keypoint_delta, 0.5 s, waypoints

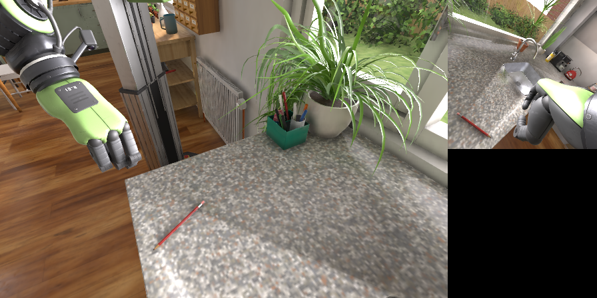R -180 254 265, -4 100 -2, 80 2 -60, 6, tips 18 31 105, 18 61 106, 6 43 73, -10 40 65. Camera 533, -3 66 75, 100 5 0

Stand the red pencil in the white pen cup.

R500517500496501502503501497t500499501i499504502m500500501r500500501
